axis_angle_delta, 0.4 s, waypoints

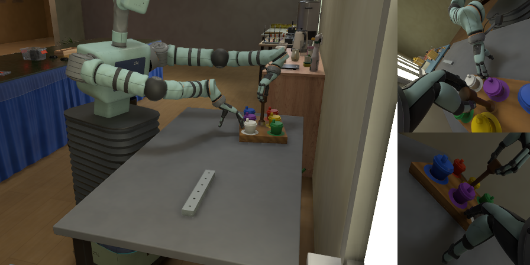R 518 223 43, 3 1 -100, 88 47 3, 81, tips 13 -10 103, 18 89 104, 3 89 105. L 621 331 163, 0 -1 -100, 6 100 -1, 25, tips 15 -21 104, 20 -59 105, 5 -58 105. Base. Camera 1241 -1113 575, -52 78 -35, 83 56 0

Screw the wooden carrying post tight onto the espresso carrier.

right position: 0.0 -0.1 -0.5; rotation: -0.33 0.94 0.06 1.3; thumb: 0.0 0.0 0.0; index: 0.0 0.0 0.0; middle: 0.1 0.1 0.0
left position: 0.1 -0.1 0.1; rotation: -0.02 0.07 1.00 1.0; gripper: 2.8; thumb: 0.0 0.2 0.0; index: 0.0 -0.2 0.0; middle: 0.1 -0.2 0.0
base: 0.0 0.0 0.0
